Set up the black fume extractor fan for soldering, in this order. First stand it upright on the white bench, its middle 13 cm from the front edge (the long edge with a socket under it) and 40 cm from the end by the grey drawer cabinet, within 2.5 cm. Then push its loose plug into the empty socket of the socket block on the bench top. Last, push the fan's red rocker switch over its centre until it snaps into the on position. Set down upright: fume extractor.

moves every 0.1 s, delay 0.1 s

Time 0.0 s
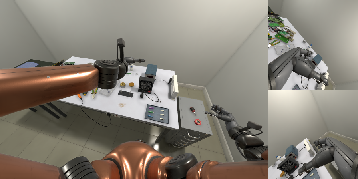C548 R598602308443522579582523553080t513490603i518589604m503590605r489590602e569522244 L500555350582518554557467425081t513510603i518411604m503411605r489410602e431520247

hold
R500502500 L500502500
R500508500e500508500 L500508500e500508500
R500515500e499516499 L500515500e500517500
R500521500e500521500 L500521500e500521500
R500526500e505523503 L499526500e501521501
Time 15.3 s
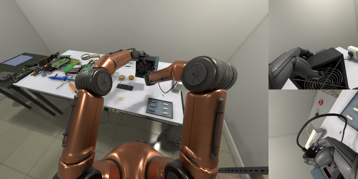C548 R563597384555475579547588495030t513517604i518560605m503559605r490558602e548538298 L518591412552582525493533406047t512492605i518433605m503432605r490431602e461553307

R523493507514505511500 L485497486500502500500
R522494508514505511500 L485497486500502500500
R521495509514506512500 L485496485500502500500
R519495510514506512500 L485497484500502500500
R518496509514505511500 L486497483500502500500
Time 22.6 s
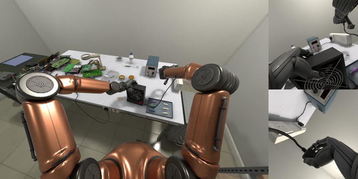C548 R588609396595531505493506600030t514516604i518559605m504558605r490558602e563549305 L500625369557581512480528406050t513494604i517432605m504432606r489431602e420553299

Li500491500m500491500r500492500
Lt500505500i500495500
Lt500499501
R499508503500502500500 L500498500t500497501i500501500
R498520508500504500500 L501496500499499500500
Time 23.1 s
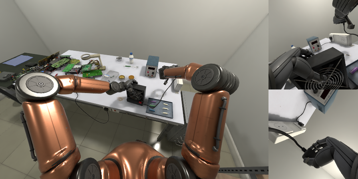C548 R588609396595531505493506600030t514516604i518559605m504558605r490557602e563549305 L500625369557581512480528406070t513503604i517421606m503421606r489421602e420553299

R496532514500506500500 L501492500m500501500
R496541517500508500500 L500486499499500501500t500499500
R496545518500509500500 L498484499
R496546519500509499500 L497484499
R496544519500508499500 L497486498
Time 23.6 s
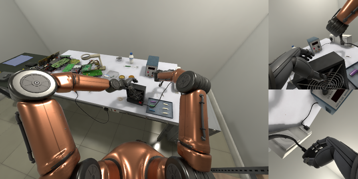C548 R586627403595531494505506600030t514516604i518559605m504558605r490557602e557567318 L500619369557582511480527406066t513500605i517422606m503422606r489421602e421548296

R497541517500507500500 L496487497
R499535512500506500500 L496488497
R502530507 L497490497
R504523503500501500500t501532489i499482494m500492497 L497492498
R505518500 L498493498
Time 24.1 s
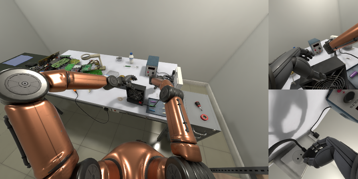C548 R585648410594530482517506598030t514516604i518559605m504558605r490557602e547596325 L498613368557582511480527406066t513500605i517422606m503422606r489421602e421544291

R504511499 L498495499
hold
hold
R499500500
hold
hold
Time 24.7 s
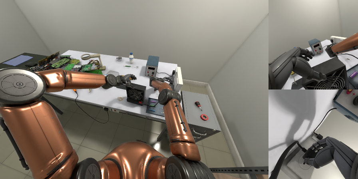C548 R587654410594530482517506598030t512516604i517559605m503558605r490558602e547601325 L497611368557582511480527406066t513500605i517422606m503422606r489421602e420543290

hold
L501500500
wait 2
R501499499
R502499498499501500500
R503499497
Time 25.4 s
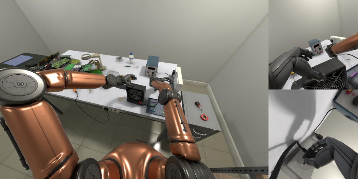C548 R587653410594530482517506598030t512516604i517559605m503558605r490558602e547600325 L497611368557582511480527406066t513500605i517422606m503422606r489421602e420543290

R503499498
R504499499
R504499499
R504499499
R504499499
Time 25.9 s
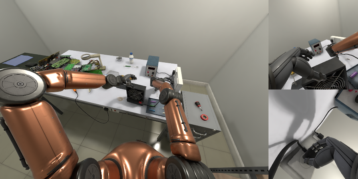C548 R588653409594530481518507598030t512516604i517559605m503558605r490558602e548599325 L497611368557582511480527406066t513500605i517422606m503422606r489421602e420543290

R506500498
R508500497
R507501498t504532489r500497499
hold
hold
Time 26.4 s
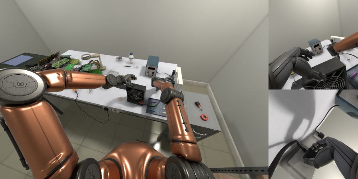C548 R590653408594530481517507598030t512516604i517559605m503558605r490558602e550598325 L497611368557582511480527406066t513500605i517422606m503422606r489421602e421543290

R503500499
R504500499
R506500498
R508500498
R509500497
R508500497
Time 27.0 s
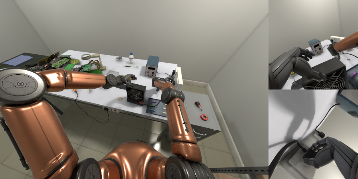C548 R592653408594530481518507598030t513516604i517559605m503558605r490558602e550598325 L497611368557582511480527406066t513500605i517422606m503422606r489421602e421543290

R509500497
R511500497e510500498
R512500497e510499500
R514500496
R515500496500501500500
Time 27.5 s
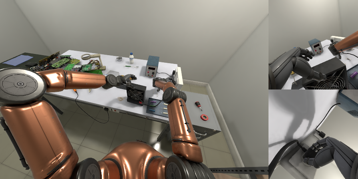C548 R594653407594530482517507598030t513516604i517559605m503558605r490558601e553597325 L498611368557582511480527406066t513500605i517422606m503422606r489421602e421543290

R514500496
R516500496
R517500495
R517500495
R518501495
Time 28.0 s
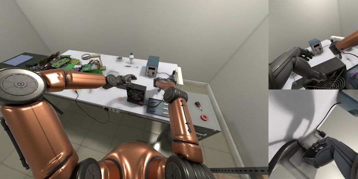C548 R595653407593531482516508598030t514516604i518559605m503558605r490558601e554596324 L498611368557582511480527406066t513500605i517422606m503422606r489421602e421543290

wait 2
R507500498
R498500500
R497501501
R499500500
R499500500
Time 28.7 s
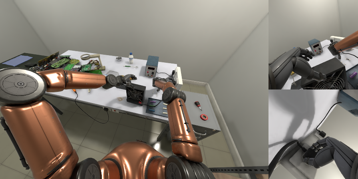C548 R593653408593530481517508598030t513516604i517559605m503559605r489558602e552598325 L497611368557582511480527406066t513500605i517422606m503422606r489421602e420543290

R498500500
hold
R497500501
R496500501
hold
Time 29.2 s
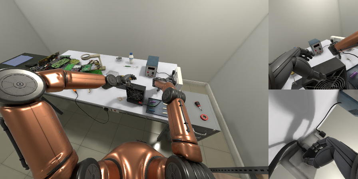C548 R593653408593530481518508598030t513516604i517559605m503559605r489558602e552598325 L497611368556582511480527406066t513500605i517422606m503422606r489421602e420543290

hold
R497500500 Lt504498500i500497499m500499500
Lt527482499i501486496m500492500r500497500
Lt545460489i503474490m500474497r499486498
R496500501 Lt543440473i504467482m500464490r498470490
Lt515432461i504472480m500461482r497465483
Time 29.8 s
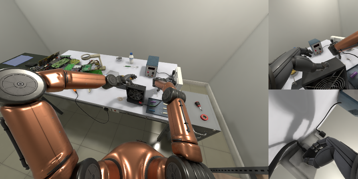C548 R593653408593530481518507598030t513516604i517559605m503559605r489558602e552598325 L497611368556582511480527406060t548477601i519403600m503405605r489412601e420543290

Lt490446465m500478487r497473483
Lt487471479i501492492m500490492
Lt494491493i499500500m500499499
Lt499506505i495519516m500519511r500506505
Lt494518511i492547525m500558513r502537518
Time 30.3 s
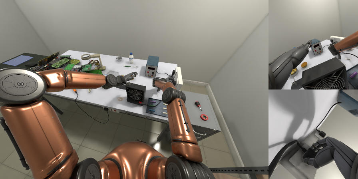C548 R593653408593530481518507598030t513516604i517559605m503559605r489558602e552598325 L497611368556582511480527406025t553416563i522382583m503376590r485380584e420543290

Rt505532489i500482495m500490497 Lt483529511i493568520m501582485r504574504
Lt473536501i497559508m502566463r505575471
Lt475530496i501538498m501532464r505549457
Lt483520494m501507483
Lt491510496i500506498m500502494r501502489
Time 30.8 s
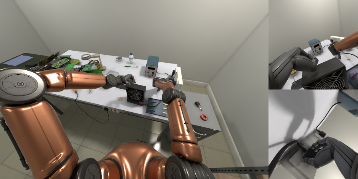C548 R593653408593530481518507598030t513516604i518559605m503559605r489558602e552598325 L497611368556582511480527406000t525456571i514456606m505463568r491465564e420543290

Lt497503498m500500495r500500495
R500500500 Lt497502498m500500496
Li500502500
hold
Li500501500
